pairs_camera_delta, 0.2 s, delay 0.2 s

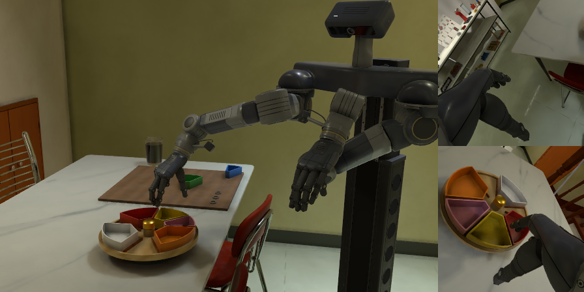R -151 162 1468, -1 97 25, -74 16 -65, 96, tips 15 -9 124, 24 103 125, 7 103 125, -10 40 64, -21 38 59. L 211 120 1097, -1 97 25, 71 -17 69, 96, tips 15 12 123, 21 -106 124, 4 -106 125, -12 -107 122, -28 -104 102. Base. Camera 627, 1 -97 -25

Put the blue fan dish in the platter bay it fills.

R: position x=+12 y=-23 z=+92 rotation rx=-0.5 ry=+24.6 rz=+6.2 thumb thumb_x=+0 thumb_y=+0 thumb_z=+0 index index_x=+0 index_y=+0 index_z=+0 middle middle_x=+0 middle_y=+0 middle_z=+0 ring ring_x=+0 ring_y=+0 ring_z=+1 little little_x=+0 little_y=+1 little_z=+1 | L: position x=+0 y=+0 z=+0 rotation rx=-0.1 ry=+0.0 rz=+0.0 | base forward=+0 left=+0 turn_left=+0.0
